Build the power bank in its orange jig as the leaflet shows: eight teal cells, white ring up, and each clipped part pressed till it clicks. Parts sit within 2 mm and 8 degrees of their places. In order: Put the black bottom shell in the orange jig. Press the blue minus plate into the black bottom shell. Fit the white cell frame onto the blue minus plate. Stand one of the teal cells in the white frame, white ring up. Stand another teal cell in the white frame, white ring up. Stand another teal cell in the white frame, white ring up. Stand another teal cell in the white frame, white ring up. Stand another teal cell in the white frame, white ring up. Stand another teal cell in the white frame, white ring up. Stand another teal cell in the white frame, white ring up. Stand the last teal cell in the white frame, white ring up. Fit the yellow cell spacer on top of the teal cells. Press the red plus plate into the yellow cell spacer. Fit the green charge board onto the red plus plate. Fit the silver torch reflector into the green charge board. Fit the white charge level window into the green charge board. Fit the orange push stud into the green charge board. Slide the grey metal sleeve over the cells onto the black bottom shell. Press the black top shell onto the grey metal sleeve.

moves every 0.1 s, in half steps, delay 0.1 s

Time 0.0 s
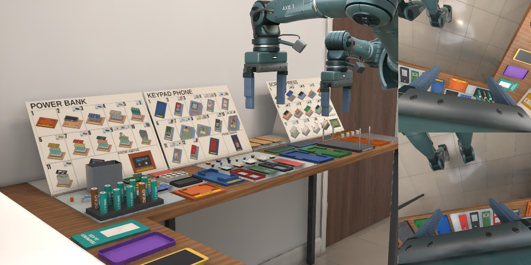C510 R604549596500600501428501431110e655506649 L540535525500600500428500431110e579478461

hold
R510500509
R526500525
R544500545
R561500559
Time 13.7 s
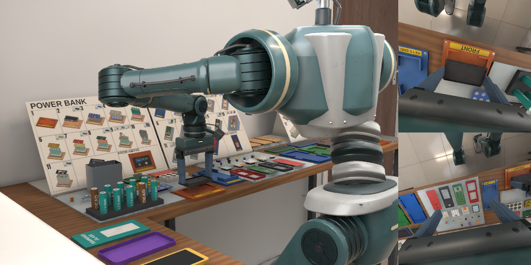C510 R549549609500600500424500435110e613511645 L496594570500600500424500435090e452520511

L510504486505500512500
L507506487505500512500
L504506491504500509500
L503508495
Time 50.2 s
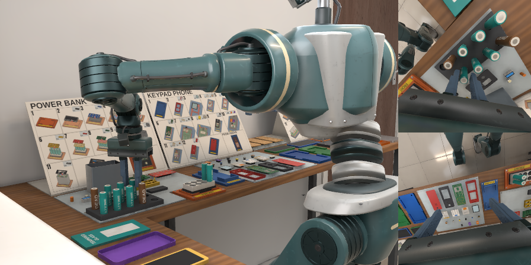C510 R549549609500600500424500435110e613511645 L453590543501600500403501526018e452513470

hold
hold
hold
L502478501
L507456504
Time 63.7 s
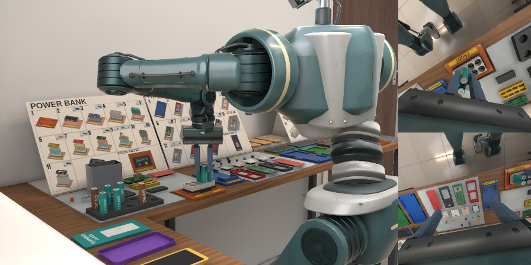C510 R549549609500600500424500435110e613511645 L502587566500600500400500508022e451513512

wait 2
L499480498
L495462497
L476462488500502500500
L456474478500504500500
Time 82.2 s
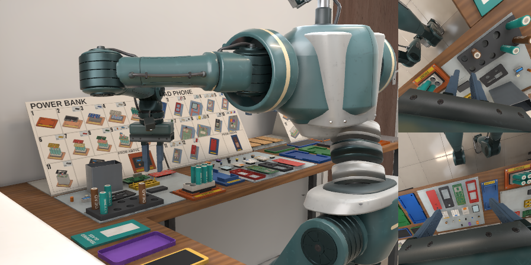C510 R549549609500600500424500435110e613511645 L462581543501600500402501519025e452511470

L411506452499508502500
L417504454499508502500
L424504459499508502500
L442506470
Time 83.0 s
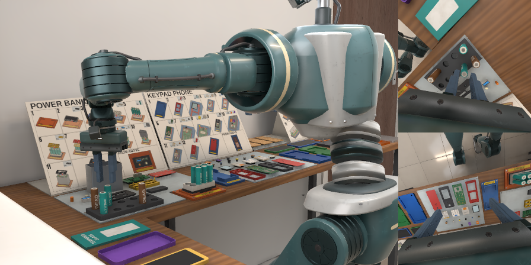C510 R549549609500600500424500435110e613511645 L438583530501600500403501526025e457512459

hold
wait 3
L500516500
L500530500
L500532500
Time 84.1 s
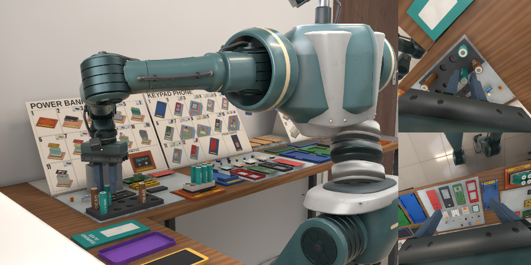C510 R549549609500600500424500435110e612511645 L438590530500600500403500526025e456512460

hold
L500500500500500500475
hold
hold
hold
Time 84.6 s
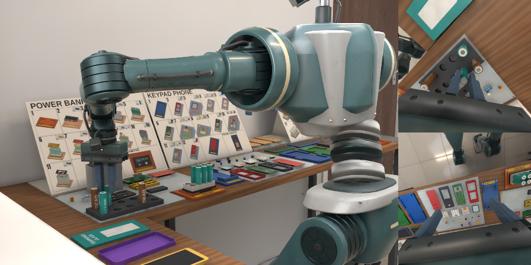C510 R549549609500600500424500435110e613511645 L438590530500600500403500526017e456512460

hold
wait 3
L502478501
L507458504
L525458515500498500500
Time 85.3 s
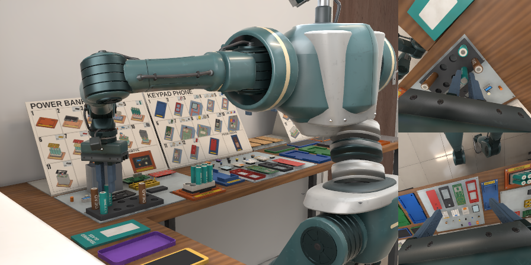C510 R549549609500600500424500435110e613511645 L439587530500600500403500526017e456512460

L547470525500494500500
L569482537500492500500
L583492544500492500500
L589498548500492500500
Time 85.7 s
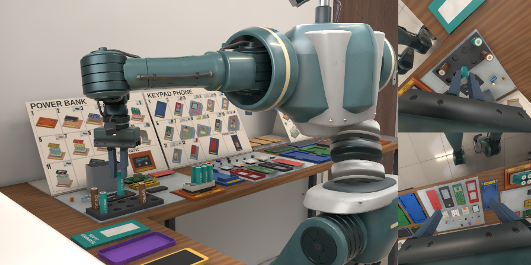C510 R549549609500600500424500435110e613511645 L451581537500600500402500521017e454511464

L589496548501492498500
Re499500502 L591496546501490498500e483484566
L591496546500490500500e483482574
L587496547500492500500e487492581
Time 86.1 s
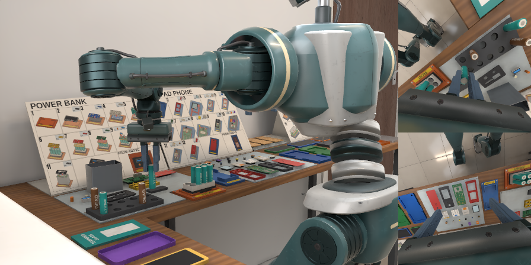C510 R549549609500600500424500435110e612511645 L471580548500600500401500514017e450509479

L583496544501492498500e491498580
L568496542501492498500e495496573
L548498539e500498564
L528500536500498500500e500498548
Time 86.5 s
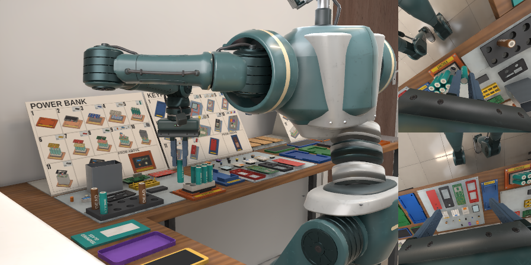C510 R549549609500600500424500435110e612512645 L487579557500600500400500509017e449508496

L510500532
L503500519
hold
hold
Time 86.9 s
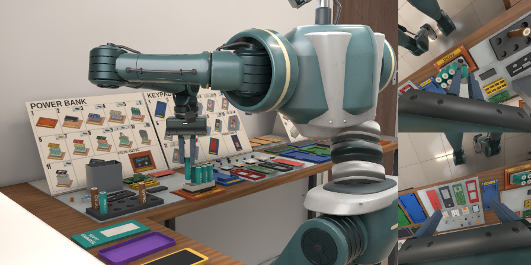C510 R549549609500600500424500435110e612511645 L490579563500600500400500508017e450508501

hold
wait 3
L500504500
L500510500
L500514500
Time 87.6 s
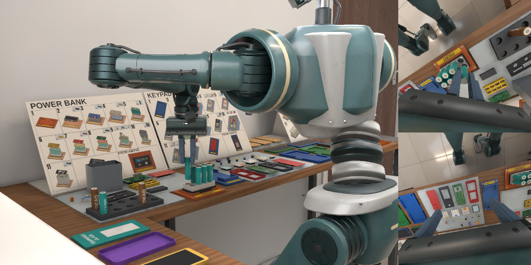C510 R549549609500600500424500435110e612511645 L490580563500600500400500508017e450509501

L500514500
L500512500
L500512500
hold
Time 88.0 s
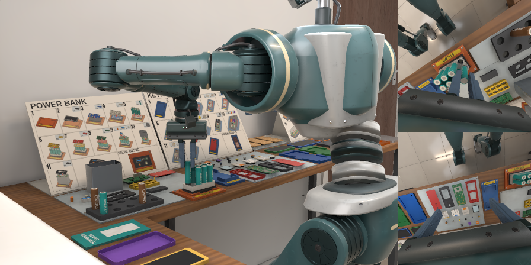C510 R549549609500600500424500435110e612511645 L490583563500600500400500508017e450510502

hold
L500500500
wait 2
L500508500
L500516500
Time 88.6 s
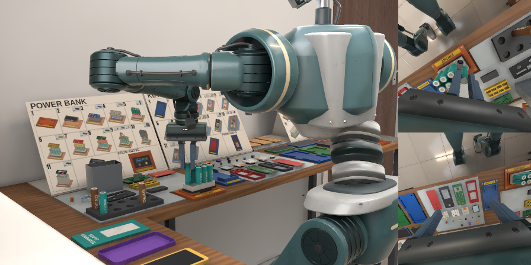C510 R549549609500600500424500435110e612511645 L490584563500600500400500508017e450511502

L500516500
L500510500
L500504500
L500502500
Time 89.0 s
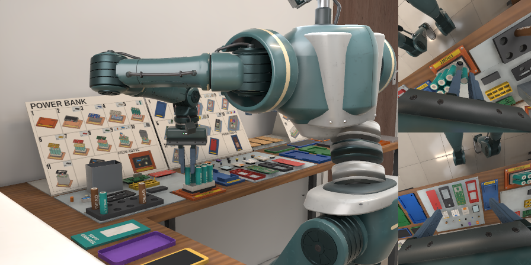C510 R549549609500600500424500435110e612511645 L490587563500600500400500508017e450512502

hold
hold
L500500500500500500510
L500500500500500500505
hold
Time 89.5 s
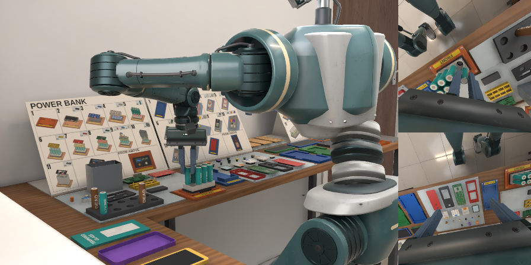C510 R549549609500600500424500435110e612511645 L490587563500600500400500508023e450512502

hold
hold
hold
L498478499
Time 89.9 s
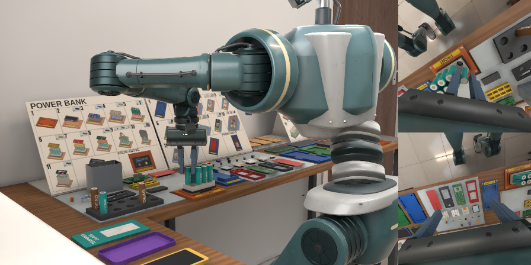C510 R549549609500600500424500435110e612511645 L490586563500600500400500508022e450512502

L493458494
L477460477
L459476460
L440492445e499492409
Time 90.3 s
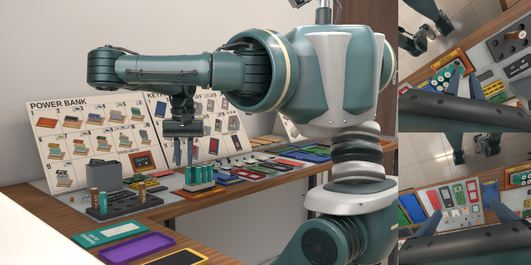C510 R549549609500600500424500435110e612511645 L483579556500600500400500509022e449509493

L426502433e506498396
L424506428e515504396
L422508428500500500503
L422508428
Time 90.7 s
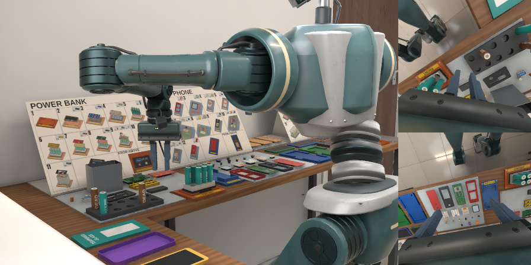C510 R549549609500600500424500435110e613511645 L468580543500600500400500509025e452510470

L422506428
L422506428
L423506430
L426506433
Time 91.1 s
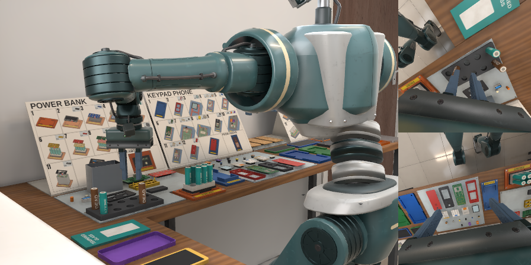C510 R549549609500600500424500435110e613511645 L451582527501600500400501508025e460512453

L433506439
L450506454
L466506471
L483502485
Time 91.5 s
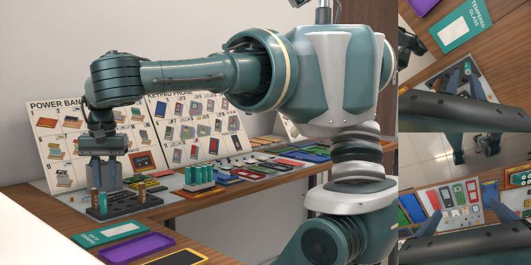C510 R549549609500600500424500435110e613511645 L439583516501600500400501509025e464513446

hold
L500500500
hold
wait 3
L499514502
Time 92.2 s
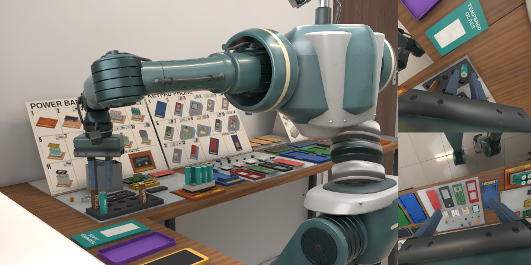C510 R549549609500600500424500435110e612511645 L438583516500600500400500508025e464513446

L499528502
L500532500
L500526500
L500514500
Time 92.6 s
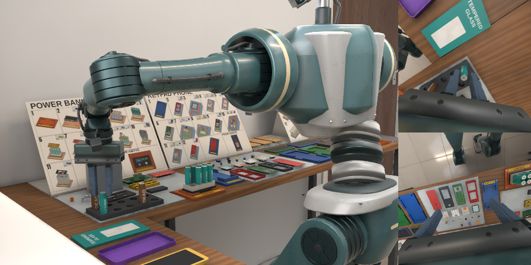C510 R549549609500600500424500435110e612511645 L438589516500600500400500508025e463513448

L500504500
hold
L500500500500500500475
hold
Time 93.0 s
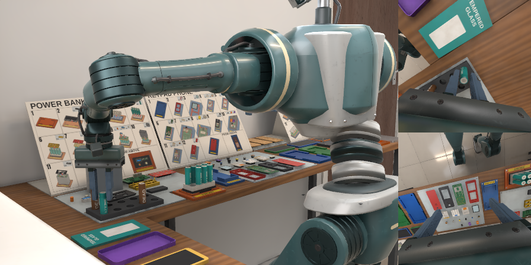C510 R549549609500600500424500435110e612511645 L438590516500600500400500508024e463513448

hold
hold
hold
hold
L502480501
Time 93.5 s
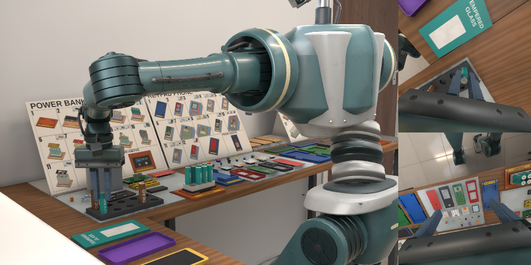C510 R549549609500600500424500435110e612511645 L438590516500600500400500508017e463513448

L507458504
L523448516
L540450527
L556452539
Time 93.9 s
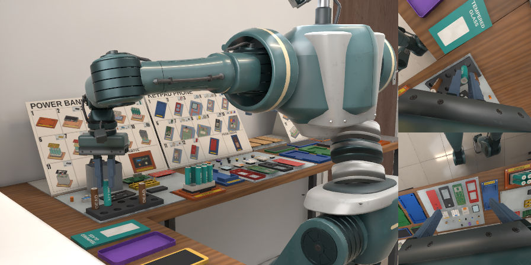C510 R549549609500600500424500435110e612511645 L445578520500600500400500508017e463512447

L565454546
L563462543
L556470537
L554482537
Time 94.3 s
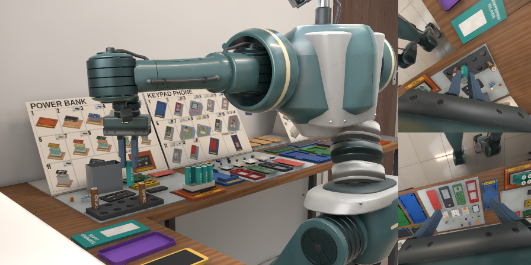C510 R549549609500600500424500435110e612511645 L457571528500600500400500508017e460511453

L556496539
L561508543
L565516546
Re499500502 L570522549e474478576
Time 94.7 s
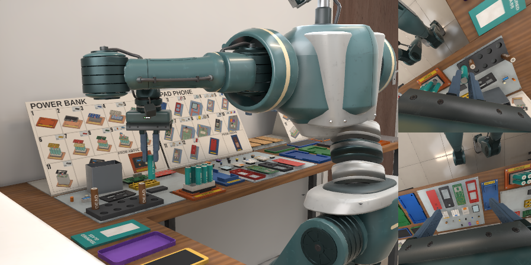C510 R549549609500600500424500435110e612511645 L471572538500600500400500508017e454511464

L575524553e474474590
L577522553
L576524551
L558520548
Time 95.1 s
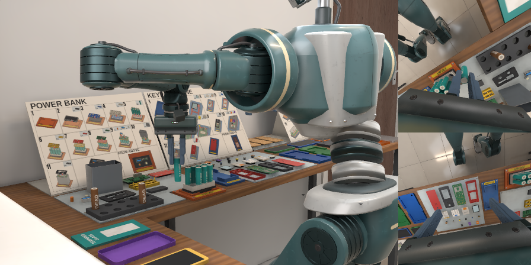C510 R549549609500600500424500435110e612511645 L487577549500600500400500508017e449508486

L540512544
L523506539
L508502531
L502500517
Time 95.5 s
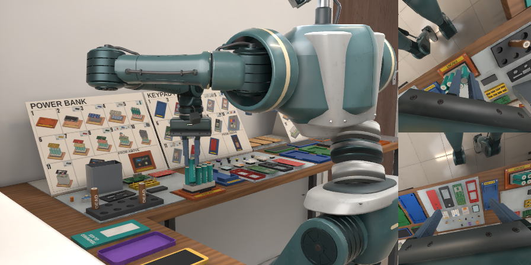C510 R549549609500600500424500435110e612511645 L493579558500600500400500508017e449509498

hold
L500500500
hold
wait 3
L500506500
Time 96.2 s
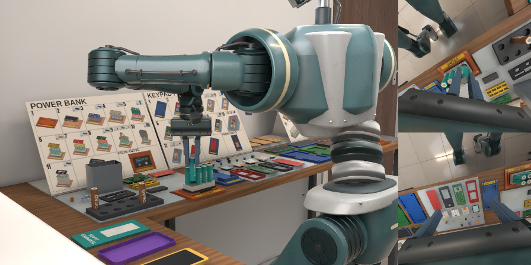C510 R549549609500600500424500435110e612511645 L493579559500600500400500508017e449509499

L500510500
L500512500e501496504
L500512500e501498504
L500512500
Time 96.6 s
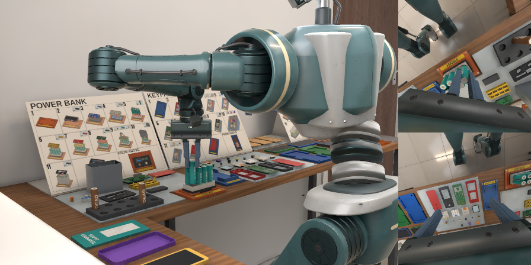C510 R549549609500600500424500435110e612511645 L493582559500600500400500508017e449510500

L500512500
hold
hold
L500500500
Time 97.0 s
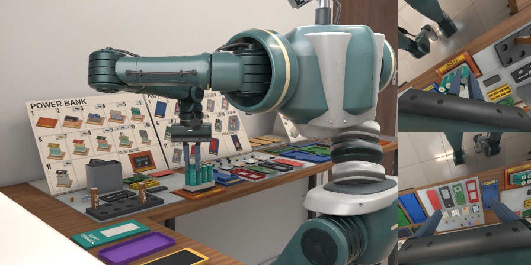C510 R549549609500600500424500435110e612511645 L493583559500600500400500508017e449510500

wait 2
L500508500
L500516500
L500516500
L500512500
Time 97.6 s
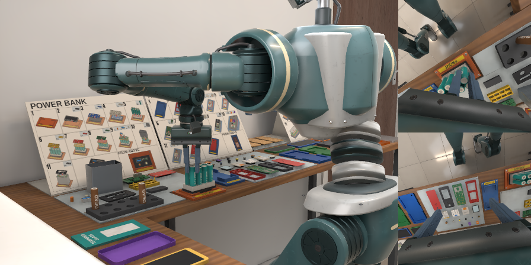C510 R549549609500600500424500435110e612511645 L493586559500600500400500508017e449512500

hold
hold
hold
L500500500500500500510
L500500500500500500505
